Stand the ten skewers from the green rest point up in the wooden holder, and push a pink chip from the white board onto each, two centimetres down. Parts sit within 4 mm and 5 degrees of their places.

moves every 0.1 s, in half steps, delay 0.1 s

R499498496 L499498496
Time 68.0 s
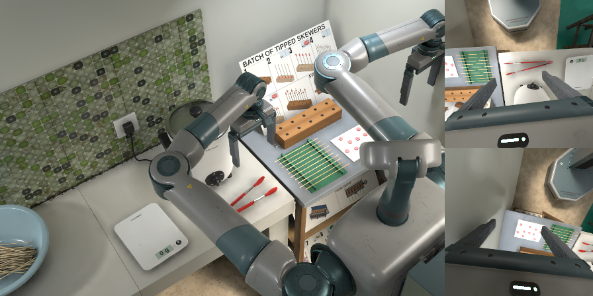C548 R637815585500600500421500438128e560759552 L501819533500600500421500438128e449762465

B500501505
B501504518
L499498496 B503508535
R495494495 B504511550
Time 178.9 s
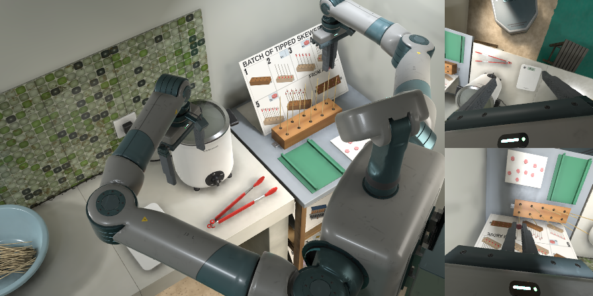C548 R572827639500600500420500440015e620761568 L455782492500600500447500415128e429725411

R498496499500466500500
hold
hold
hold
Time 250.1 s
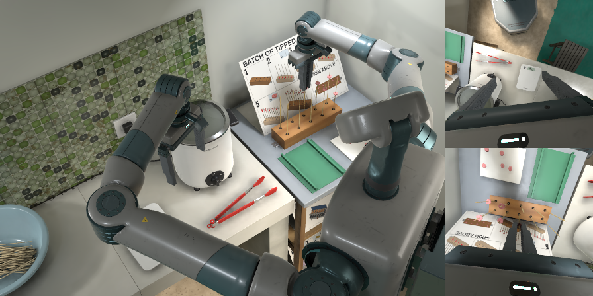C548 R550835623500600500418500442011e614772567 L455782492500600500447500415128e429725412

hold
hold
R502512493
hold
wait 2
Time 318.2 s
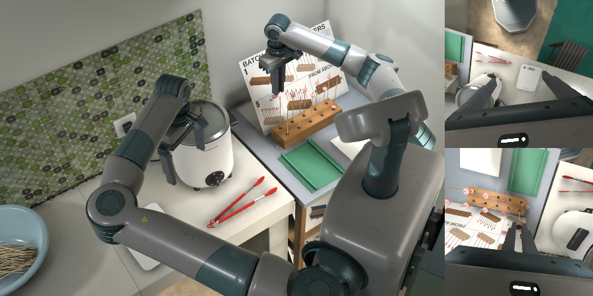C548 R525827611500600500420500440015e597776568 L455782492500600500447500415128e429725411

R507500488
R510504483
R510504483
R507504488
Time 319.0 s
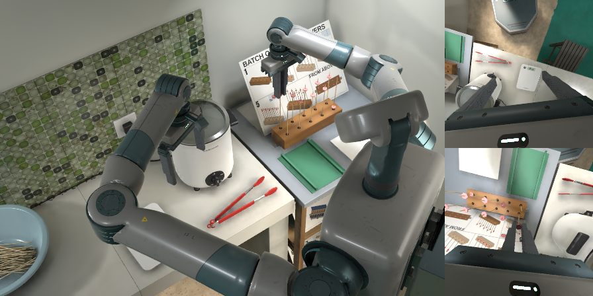C548 R527829608500600500420500440015e600777568 L455782492500600500447500415128e429725411

hold
hold
hold
hold
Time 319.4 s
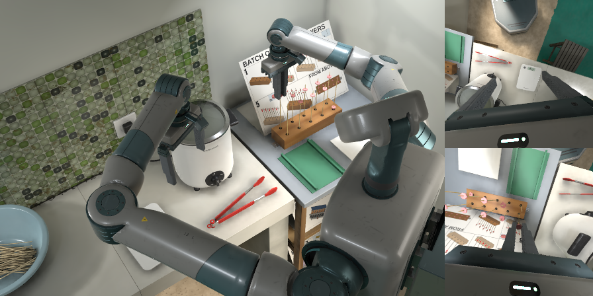C548 R527830608500600500420500440015e600777568 L455782492500600500447500415128e429725411

hold
R502502491
R505506486
R505506486
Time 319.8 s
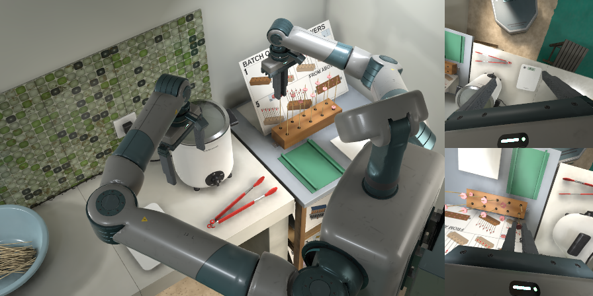C548 R527830608500600500420500440015e600777567 L455782492500600500447500415128e429725411

R504504491
R505500496
hold
R504498499
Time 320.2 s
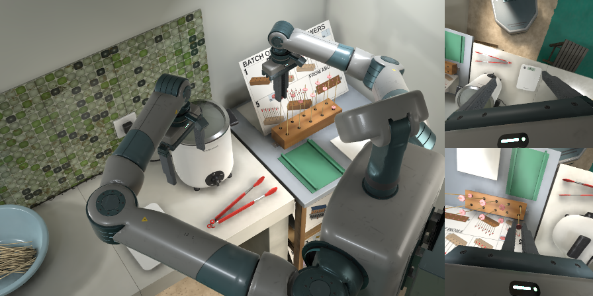C548 R527831607500600500420500440015e602778567 L455782492500600500447500415128e429725411

R502498499500500500510
R501498498500500500509
R501498498
hold
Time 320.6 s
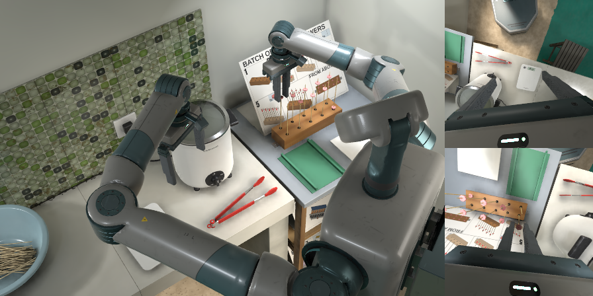C548 R528831607500600500420500440025e602778567 L455782492500600500447500415128e429725411

hold
R501490498
R501484498
R501480496
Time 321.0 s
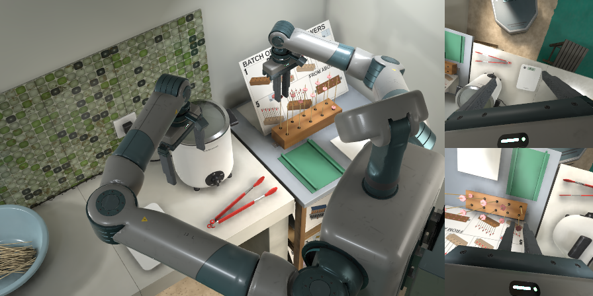C548 R528831607500600500420500440024e602778567 L455782492500600500447500415128e429725411

R501480496
hold
hold
hold
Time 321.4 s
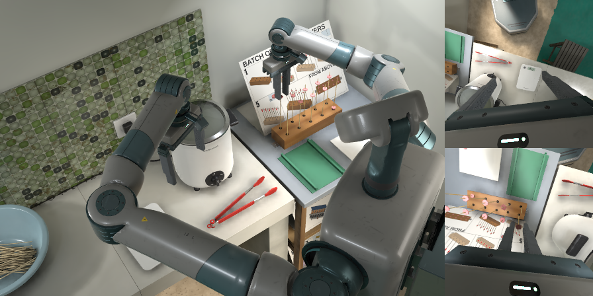C548 R528828607500600500420500440024e602776568 L455782492500600500447500415128e429725411

hold
hold
hold
hold
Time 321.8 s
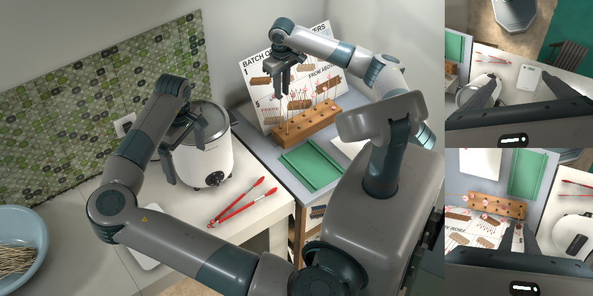C548 R528828607500600500420500440024e602776568 L455782492500600500447500415128e429725411

hold
R501496498502500499487
hold
hold
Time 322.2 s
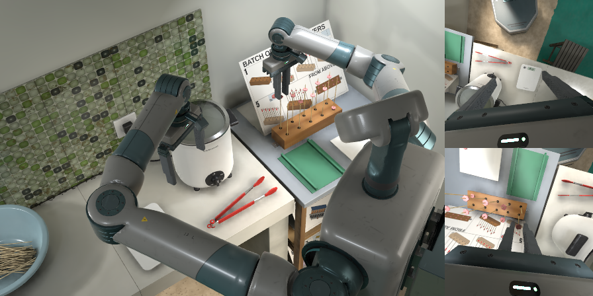C548 R528828607500600500420500440011e602776568 L455782492500600500447500415128e429725411

hold
R499498498
R496502501
R495506504
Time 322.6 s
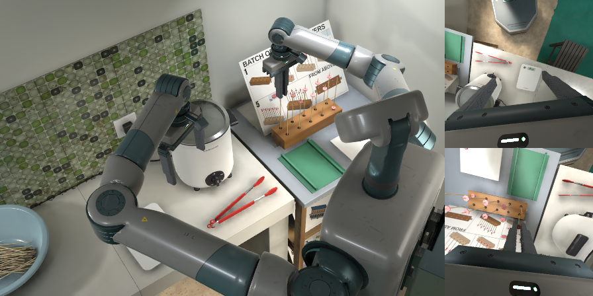C548 R528828607500600501420501440011e602776568 L455782492500600500447500415128e429725411

R497514503
R500518500
R501520498
R503520495
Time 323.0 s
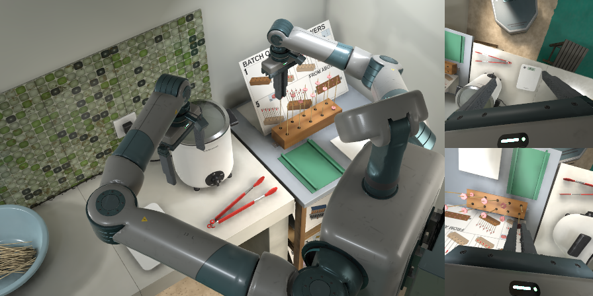C548 R527830608500600500420500440011e601777567 L455782492500600500447500415128e429725411

R503524495
R503528495
R503532497
R503532495
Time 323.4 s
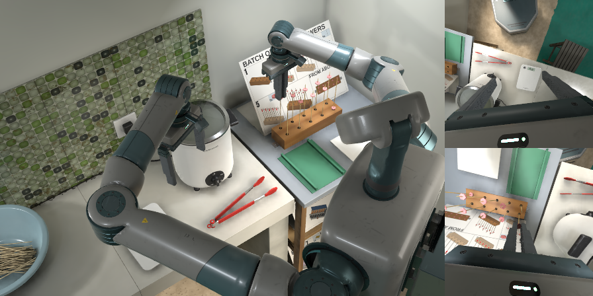C548 R527831608500600501420500440011e601778567 L455782491500600500447500415128e429725411

R503530495
hold
hold
hold
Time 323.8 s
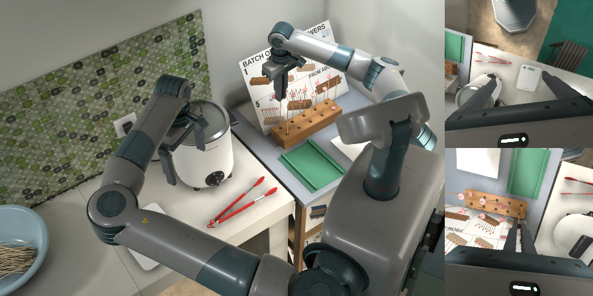C548 R527832608500600501420500440011e601778567 L455782492500600500447500415128e429725412

hold
hold
R503520495
R503522495
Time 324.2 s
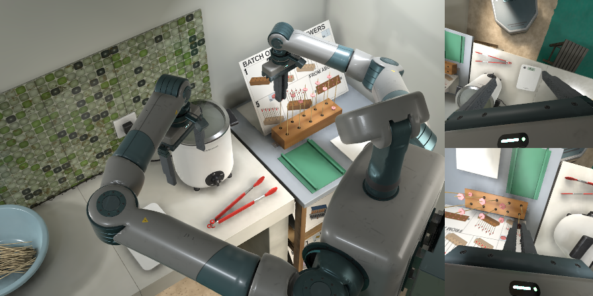C548 R527833608500600501420500440011e601778567 L455782492500600500447500415128e429725412

R503524495
hold
R501522496
hold
